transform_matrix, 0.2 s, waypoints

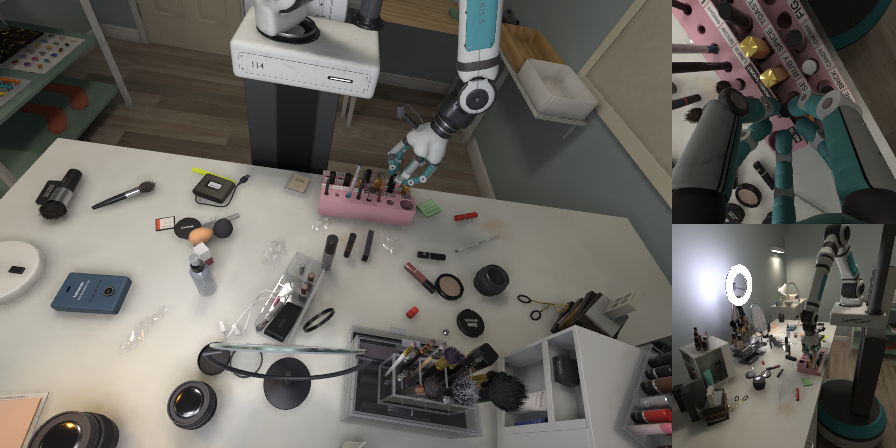R 249 320 126, 3 -33 -94, 0 94 -33, 24, tips 0 -20 146, 19 -6 146, 12 16 147, -12 16 146, -19 -6 146. Base. Camera 836 111 661, -60 8 -80, -6 99 14
matrix: -0.999 0.003 0.033 0.249 -0.008 0.945 -0.328 0.320 -0.032 -0.328 -0.944 0.126; gripper: 0.024; thumb: 0.000 -0.020 0.146; index: 0.019 -0.006 0.146; middle: 0.012 0.016 0.147; ring: -0.012 0.016 0.146; little: -0.019 -0.006 0.146
base: 0.000 0.000 0.000

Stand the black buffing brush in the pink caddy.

matrix: -1.000 0.003 0.031 0.252 -0.007 0.944 -0.330 0.321 -0.031 -0.330 -0.943 0.162; gripper: 0.037; thumb: 0.000 -0.028 0.146; index: 0.027 -0.008 0.146; middle: 0.016 0.023 0.147; ring: -0.016 0.023 0.146; little: -0.026 -0.009 0.146
